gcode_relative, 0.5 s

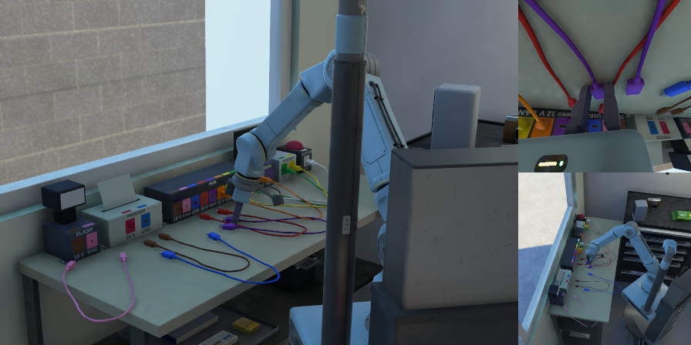R 523 279 15, 7 25 -97, -97 26 0, 19. Base. Camera -1134 526 651, 94 -17 -29, -18 -98 1

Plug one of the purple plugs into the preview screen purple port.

G91 G1 X14.6 Y-17.6 Z43.6 A0.1 B0.0 C-6.3 S0.4
